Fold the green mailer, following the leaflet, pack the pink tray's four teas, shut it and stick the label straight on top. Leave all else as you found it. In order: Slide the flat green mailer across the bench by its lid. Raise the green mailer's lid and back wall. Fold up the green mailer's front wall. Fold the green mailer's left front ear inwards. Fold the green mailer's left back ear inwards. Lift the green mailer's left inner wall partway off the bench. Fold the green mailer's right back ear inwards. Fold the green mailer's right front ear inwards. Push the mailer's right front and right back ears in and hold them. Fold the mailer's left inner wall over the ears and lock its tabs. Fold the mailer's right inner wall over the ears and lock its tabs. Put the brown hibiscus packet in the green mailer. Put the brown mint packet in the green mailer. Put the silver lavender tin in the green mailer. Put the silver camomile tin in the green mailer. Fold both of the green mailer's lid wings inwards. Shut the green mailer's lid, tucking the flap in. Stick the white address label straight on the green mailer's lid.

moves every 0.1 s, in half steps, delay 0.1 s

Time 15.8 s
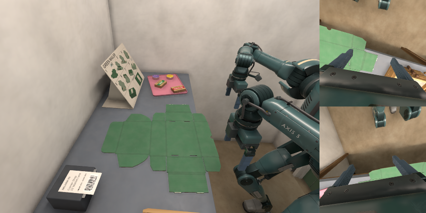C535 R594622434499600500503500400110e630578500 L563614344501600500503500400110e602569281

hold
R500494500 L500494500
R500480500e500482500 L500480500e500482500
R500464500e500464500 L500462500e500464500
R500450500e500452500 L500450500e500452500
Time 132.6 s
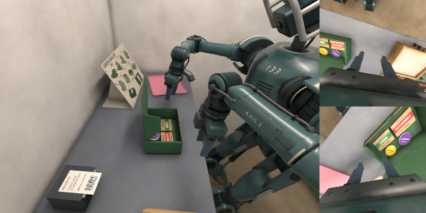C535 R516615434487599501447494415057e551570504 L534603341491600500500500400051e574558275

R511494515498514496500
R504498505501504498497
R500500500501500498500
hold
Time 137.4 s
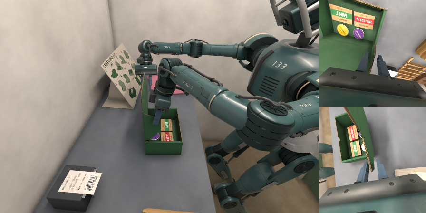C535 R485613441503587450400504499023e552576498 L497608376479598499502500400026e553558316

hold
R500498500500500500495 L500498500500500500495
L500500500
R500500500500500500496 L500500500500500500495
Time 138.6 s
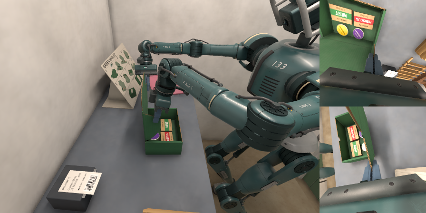C535 R485613441503586450400504499002e552576498 L497608376479598499502500400002e553558316

R507500500502516501505 L499500502500500500505
R513500499502532501500 L499500502500498500500
R525502495503550499500 L501500503500496500500
R530500491503566499500 L501500503501494498500
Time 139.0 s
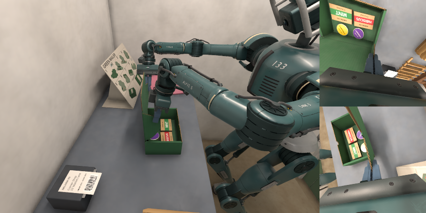C535 R486613441495587450401503515002e555576503 L497608377479598499503500400002e553558316

R535500485504578501500 L501500503501494498500
R533500479504584501500 L501500503501494498500
R531500473504586501500 L501500503500494500500
R526500469503586499500 L499500504500494500500
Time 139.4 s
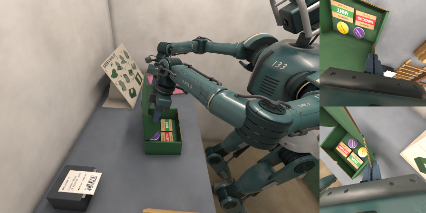C535 R494612438467588465430502571002e562575514 L497608377479598498509500400002e553557317

R519500465503584499500 L499500504501494498500
R515500464503580499500 L499500504501496498500
R509500462503576499500e454486432 L502500504501496498500
R505500465503570499500e456488429 L501500506
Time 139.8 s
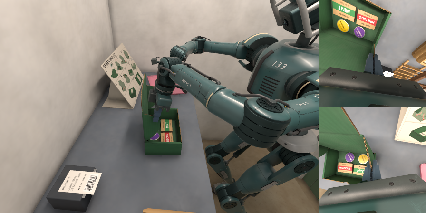C535 R498612431454588490481501598002e556573505 L497608377479598496514499401002e552557318

R501500470503556499500e462490431 L499500504501498498500
R501502477502540501500 L501502506502498501500
R507508486501522513500 L512506503501500513500
R517514492500506524500 L524512504500502524500e516494470
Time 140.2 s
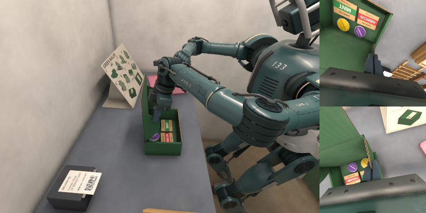C535 R498612427452587506512500599002e551571496 L497608378478597496517499401002e552558319

R522518496501498530500 L529516503499504530500e520500460
R521520497501494530500 L529518503499506530500e517502468
R518522498503492531500 L528520502500508532500
R520524499503492531500 L528522502499508530500
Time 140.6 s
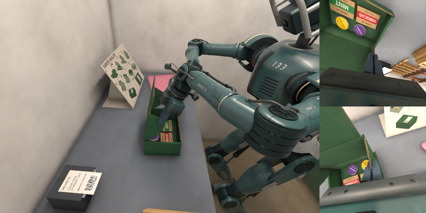C535 R503616427431572505511503599002e553576500 L503612377454589496515503401002e557558310

R517524500503492531500 L526522501499510530500
R516526498504492529500 L524524500497510529500
R513524499504492527500 L521524502496508527500
R513522492503492521500e493482493 L518520502497508522500
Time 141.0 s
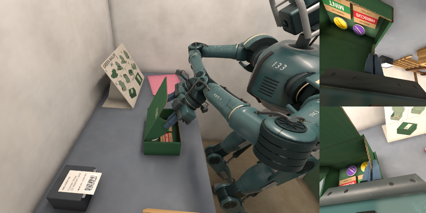C535 R506620428416555503506504600002e555581502 L508616377435576497510504401002e559562306

R511518495502494518500e476420471 L515518503496508519520
R507512497e477414470 L511512502
R499508504e492456487 L504504501498502503500
R498504503501500498500e498488496
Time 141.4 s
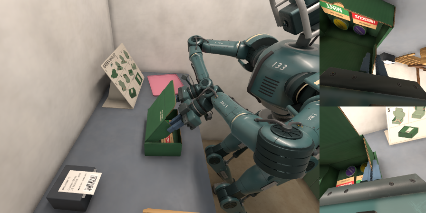C535 R508622427412547501503503600002e551570498 L510618377428570498506503400021e559564306

hold
L506494499
L514486500
L528470498
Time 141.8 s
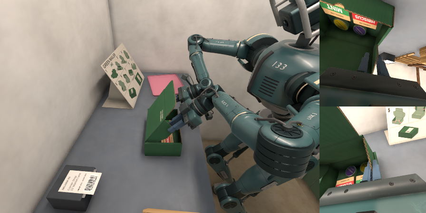C535 R508622428412547501503503600002e551568497 L512617377428570498506503400022e559563306

L537458492500502500500
L536448479496512495500
L530446463491524489506e553462447
L523446453484538484500e572458433
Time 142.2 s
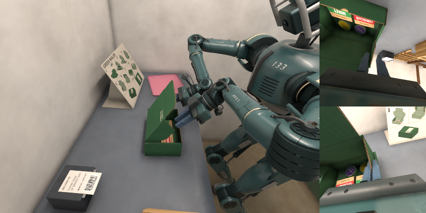C535 R508622428412547501502503600002e551568497 L519607373431572501498500400025e566557298

L518446452479548478535
L503442461478556475500
L488438472478558475500
L470438491477558477500
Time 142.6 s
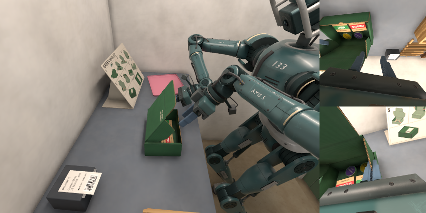C535 R508622428412547501503503600002e551568497 L520595365446583513461489409055e579551288

L457442510475558476500
L449448521476558474500
L447450524476558474500
L452460535477558477500
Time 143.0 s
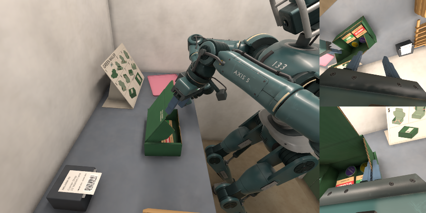C535 R508622428412547501503503600002e551568497 L510583368469594517425487435060e570545298

L458470551477558477500
L469488563477558477500
L478498572477558477500e444482617
L484506574477556477500e453488623
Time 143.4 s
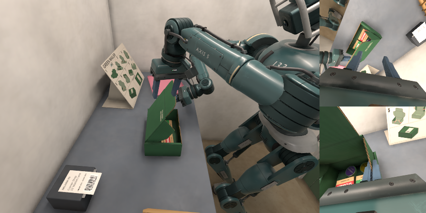C535 R508622428412547501503503600002e551568497 L504579380492599510404495473060e556541320

L484506576477552480500e461496628
L484508576487536487500e471502613
L485510575e484504591
L492518562
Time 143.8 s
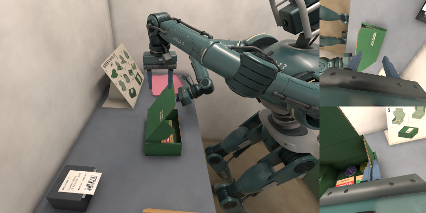C535 R508622428412547501502503600002e551568497 L501581396504600501400504499060e550541343

L502528550499498502500
L507530529
L509526511
L507514500
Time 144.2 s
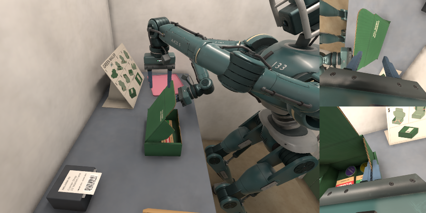C535 R508622428412547501502503600002e551568497 L502586403504600500400504498060e549543347

hold
hold
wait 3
L496500499
hold
